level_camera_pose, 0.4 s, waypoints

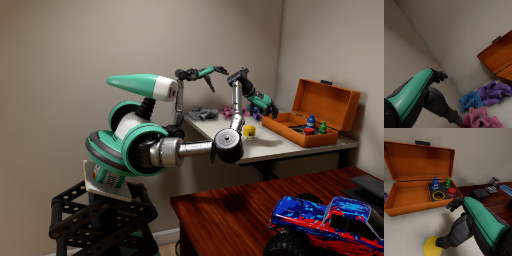R 315 375 1366, 13 89 43, 96 0 -29, 80, tips 15 -1 125, 24 94 126, 7 94 126, -10 41 66, -22 39 60. L 154 295 1737, 72 65 26, -61 76 -22, 96, tips 15 12 123, 21 -106 124, 4 -106 125, -13 -107 122, -28 -104 102. Base. Camera 498, 0 31 95, 100 -1 0
R579594591513589543596500471080t500500500i500500500m500500500r500500500l500500500 L539574684572565526439576478096t500500500i500500500m500500500r500500500l500500500 B500500500

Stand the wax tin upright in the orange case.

R567598593511590542597500474080l500500499 L539574684571565525439576478096
